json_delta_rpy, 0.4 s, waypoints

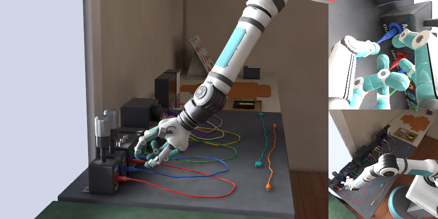R 715 363 66, 68 0 -73, 22 -95 21, 29, tips 0 -23 145, 35 -12 146, 21 29 146, 5 -7 131, 20 7 93. Base. Camera 407 1730 519, 18 -96 -21, -98 -19 0

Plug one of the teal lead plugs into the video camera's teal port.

{"arm": {"position": {"x": -8.8, "y": -22.2, "z": 0.6}, "rotation": {"roll": -0.1, "pitch": 0.1, "yaw": -2.4}, "grip": 0.19, "thumb": {"thumb_x": 0.0, "thumb_y": -1.5, "thumb_z": 1.7}, "index": {"index_x": 0.2, "index_y": 0.1, "index_z": -0.1}, "middle": {"middle_x": 0.2, "middle_y": 0.0, "middle_z": -0.1}, "ring": {"ring_x": 0.3, "ring_y": -0.5, "ring_z": -0.3}, "little": {"little_x": 0.4, "little_y": 0.1, "little_z": 0.5}}}
